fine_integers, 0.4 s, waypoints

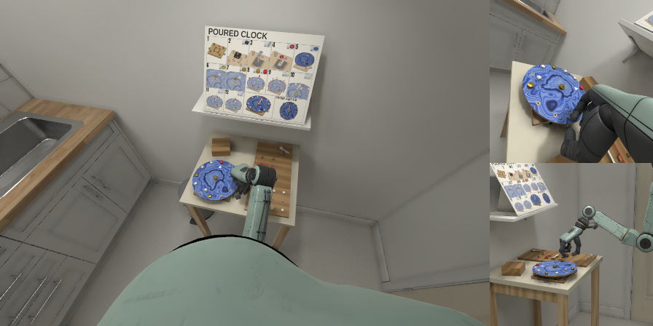R 528 -131 65, 1 0 -100, 96 27 1, 7, tips 23 38 129, 24 75 131, 8 52 90, -13 48 79. Base. Head -17 53. Camera 101 -22 822, 58 -18 -80, -30 -96 0
52818,-13088,6493,18990,24993,107,691,2257,3774,12877,2426,7513,13108,791,5237,8969,-1308,4806,7942,0,0,0,-2995,9201

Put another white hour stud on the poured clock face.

50370,-23921,5204,16809,26518,-58,713,2260,3782,12877,2379,7539,13103,788,5240,8983,-1313,4872,7893,-1,0,1,-2984,9200
